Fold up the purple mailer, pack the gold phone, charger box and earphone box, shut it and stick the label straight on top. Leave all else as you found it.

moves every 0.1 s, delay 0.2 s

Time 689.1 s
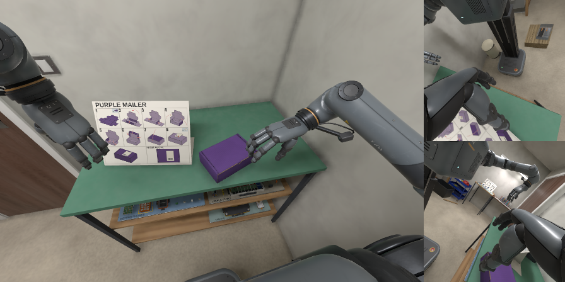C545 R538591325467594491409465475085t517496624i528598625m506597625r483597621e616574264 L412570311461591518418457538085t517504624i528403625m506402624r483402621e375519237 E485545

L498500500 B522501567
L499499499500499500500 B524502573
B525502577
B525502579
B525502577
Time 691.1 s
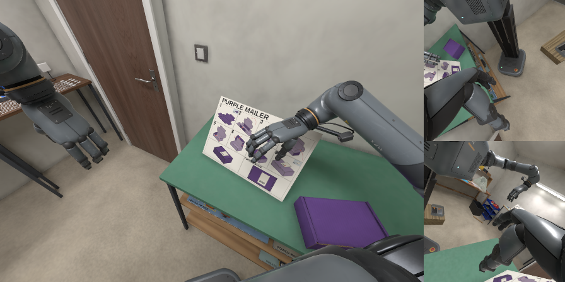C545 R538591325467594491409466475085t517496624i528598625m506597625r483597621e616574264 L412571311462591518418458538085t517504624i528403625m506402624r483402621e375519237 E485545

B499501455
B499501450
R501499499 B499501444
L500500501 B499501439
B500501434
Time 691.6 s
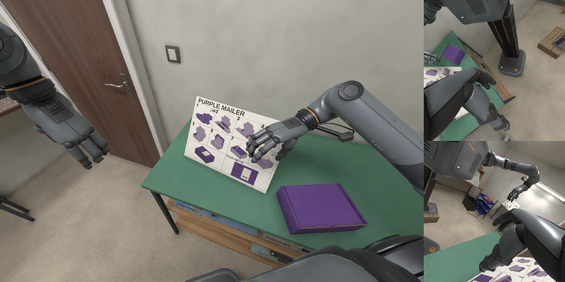C545 R538591325467594491409466475085t517496624i528598625m506597625r483597621e616574264 L412571311462591518418458538085t517504624i528403625m506402624r483402621e375519237 E485545

B500501431
B499501426
B499501423
R501500499 B499501420
B499501418
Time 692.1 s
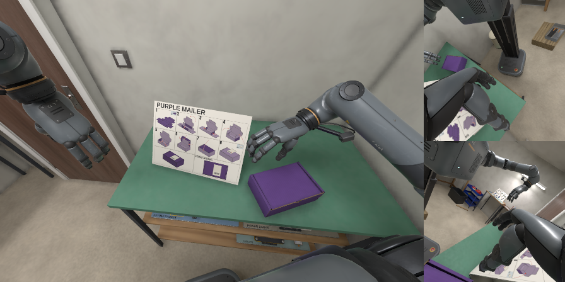C545 R538591325467594491409466476085t517496624i528598625m506597625r483597621e617574263 L413571311462591517418458538085t517504624i528403625m506402624r483402621e376519236 E485545

R500500500500501500500 B499501416
L501500500 B500501415
B500501414
B499501413
B499501413
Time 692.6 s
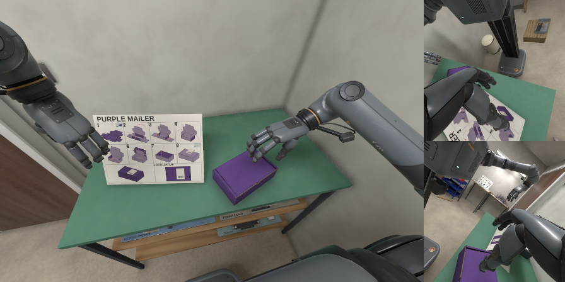C545 R538591325467594491409465476085t517496624i528598625m506597625r483597621e618574259 L413571312462591517418458538085t517504624i528403625m506402624r483402621e376519241 E485545

B500501415
B500501417
L499500500 B500501418
B500501420
B500501423
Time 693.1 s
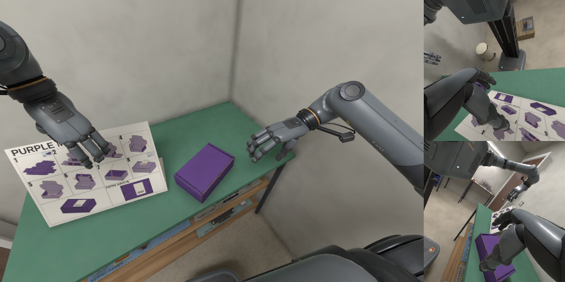C545 R538591325467594491409465476085t517496624i528598625m506597625r483597621e617574263 L413571312462591517418458538085t517504624i528403625m506402624r483402621e376519237 E485545

B499501426
B499502431
B500502436
L499500499 B500502441
B500502444
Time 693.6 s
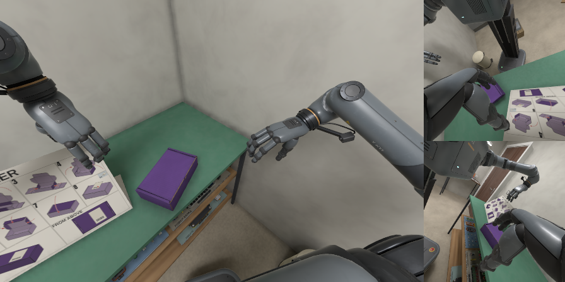C545 R538591325467594491409465476085t517496624i528598625m506597625r483597621e617574263 L413571312462591517418458538085t517504624i528403625m506402624r483402621e375519237 E485545

R499500500 B500502449
B500502456
B500502462
B500502468
L499500499 B500502474
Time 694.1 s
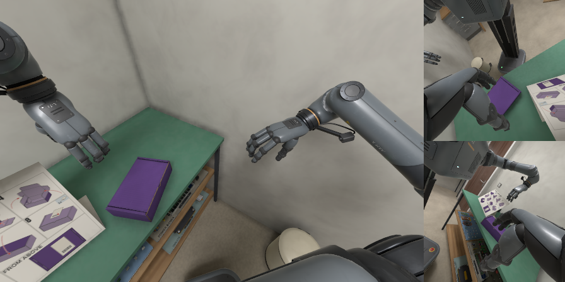C545 R538591325467594491409465476085t517496624i528598625m506597625r483597621e617574263 L412571312462591517418458538085t517504624i528403625m506402624r483402621e376519237 E485545

B500502480
R499500500 B501502487
R499500500500499500500 L499500499 B501502494
hold
L499500500
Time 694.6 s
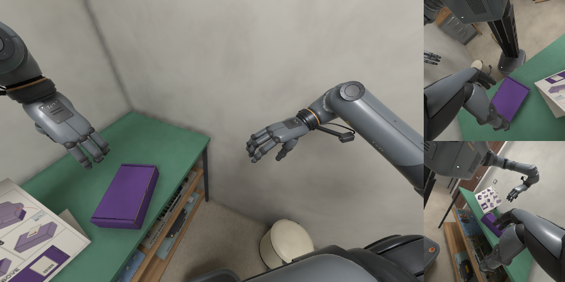C545 R538591325467594491409465476085t517496624i528598625m506597625r483597621e617574263 L412571311462591517418458538085t517504624i528403625m506402624r483402621e375519237 E485545

hold
hold
B500500500
E511500
E537500
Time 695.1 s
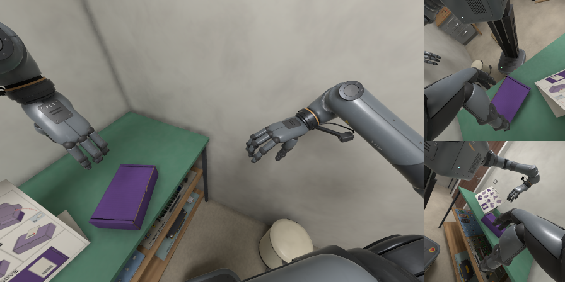C545 R538591325467594491409465476085t517496624i528598625m506597625r483597621e617574264 L412571311462591518418458538085t517504624i528403625m506402624r483402621e375519236 E485545

E571500
E602500
E622500
E627500
E615500
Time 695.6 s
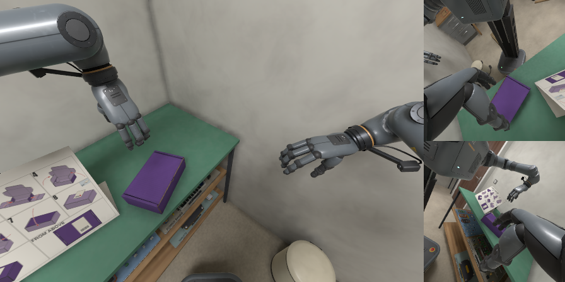C545 R565591308465594501406465504085t517496624i528598625m506597625r483597621e622574226 L441571333469591528433458561085t517504624i528403625m506402624r483402621e384519272 E502545

E587500
hold
hold
hold
hold
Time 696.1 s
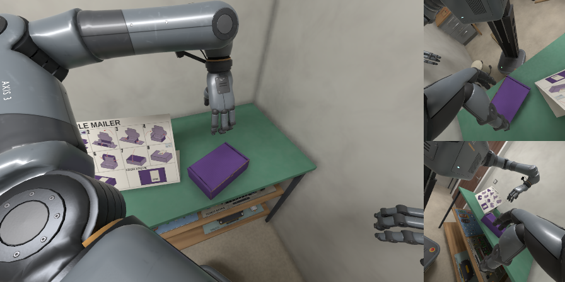C545 R595591265470594518419465548085t517496624i528598625m506597625r483597621e605574167 L498571347486591540470458586085t517504624i528403625m506402624r483402621e418519321 E531545

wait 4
Lt500501500i500498500r500503500
Lt500504499i500495499m500497500r502520496
Lt500507499i501493499m500493501r504546480
Lt500508498i501493498m500492500r504551457
Lm500494500r502536454
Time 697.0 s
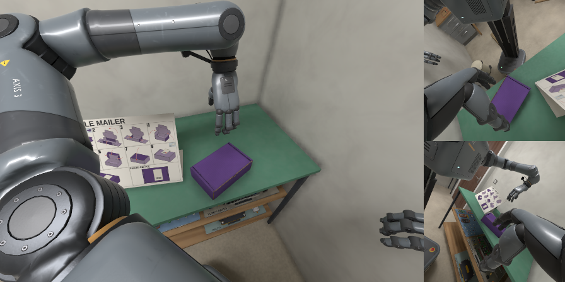C545 R595591264471594518420465549085t517496624i528598625m506597625r483597621e604574165 L499571346487591540471458586089t517506623i529399625m506401625r484414619e420519322 E532545

hold
Lt500501500r500503488
Lr500501494
Lr500500495
hold
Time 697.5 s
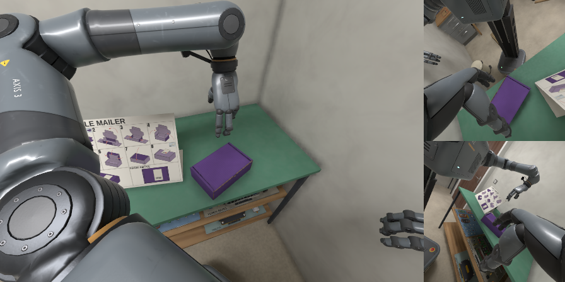C545 R595591264471594518420465549085t517496624i528598625m506597625r483597621e604574165 L499571346487591540471458586096t517513622i529393623m506393625r487460571e420519322 E532545

L500503506t500496501i499509502m500503500
L499512525t500491502i499515502m500509500
L497520543t500489502i498516502m500512500
L492523551t500488501i499512500m500512500
L486523550t500488500i499510500m500512500
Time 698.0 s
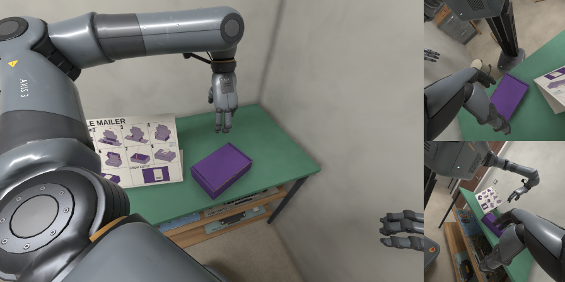C545 R595591264471594518420465549085t517496624i528598625m506597625r483597621e605574165 L499574354487591540471458586089t517507623i528404625m506399625r487460567e421520324 E532545

L478521546t500490500i499510500m500512500
L472520543t500490500i499509500m500512500e501507503
L468519541t500490500i500504500m500510500e500506502
L466518541i500503500m500505500e500507502
L465518541501500500500t500498500m500503500
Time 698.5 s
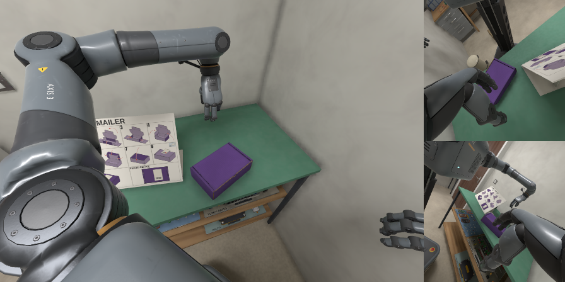C545 R595591264471594518420465549085t517496624i528598625m506597625r483597621e604574165 L489586379487591539471458586056t517491624i527420625m506417625r487460567e424526327 E532545

L466518540t500498500
L465518539t500498499i500503499m500503499
L463518536t500500499i500500499m500501500
L459518531t500499500
L455518523e500506501
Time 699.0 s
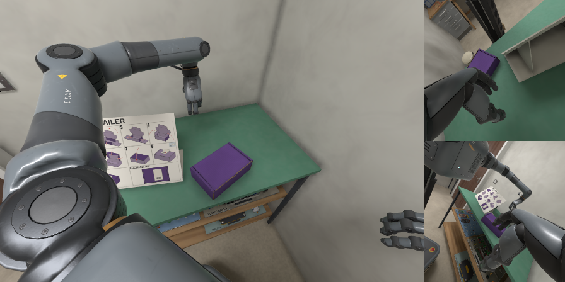C545 R595591264471594518420465549085t517496624i528598625m506597625r483597621e604574165 L470595400487591540471458586045t517485624i526423625m506423624r487460567e426531330 E532545

L450516512
L447514502502500500500i500500501
L446513492
L447512487
L448511486
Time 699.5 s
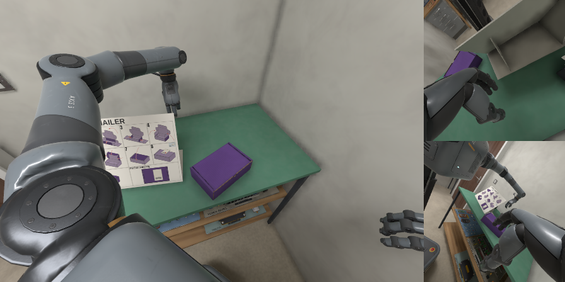C545 R595591264471594518420465549085t517496624i528598625m506597625r483597621e604574165 L444605407487590541471457586046t517484624i526422625m506422625r487460567e423535329 E532545

L448512486
L448512485
L447512485
L448513485
L450514485
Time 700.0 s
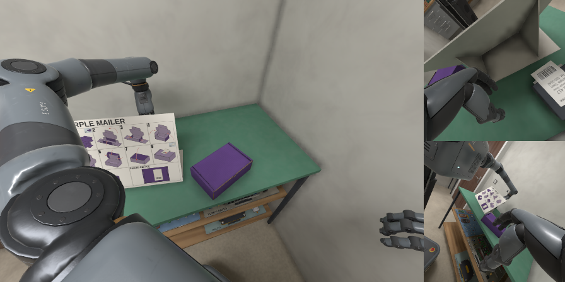C545 R595591264470594518420465549085t517496624i528598625m506597625r483597621e604574165 L416611400487590541471457585046t517484624i526422625m506422625r487460567e409534320 E532545

L456515486
L464515488500500501500
L475514490
L485510493
L493505497
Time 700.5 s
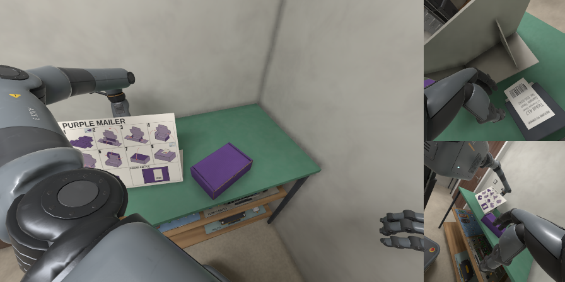C545 R595591264471594518420465549085t517496624i528598625m506597625r483597621e605574165 L393619393486590541472457585046t517484624i526422625m506422625r487460567e403535314 E532545

hold
hold
L501500499
hold
L497503499
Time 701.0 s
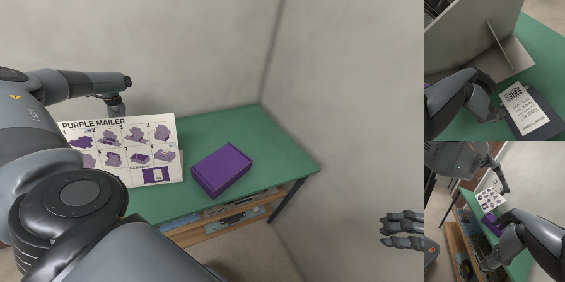C545 R595591264471594518420465549085t517496624i528598625m506597625r483597621e604574165 L390621391486590541472456585046t517484624i526422625m506422625r487460567e402535313 E532545

L489511496
L485519494
L488523496
L493522499501500500500e505506508
L498517500
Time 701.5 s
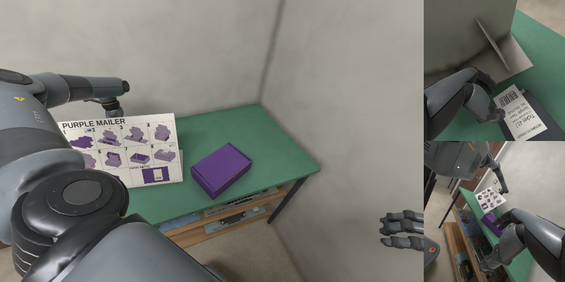C545 R595591264471594518420465549085t517496624i528598625m506597625r483597621e604574165 L385626389486590541472457586046t517484624i526422625m506422625r487460567e402536313 E532545

L499510503
L498505507
L497501510t500496500i500505500m500504500
Lt500495500i499506500m500505500
Li499506500m500505500
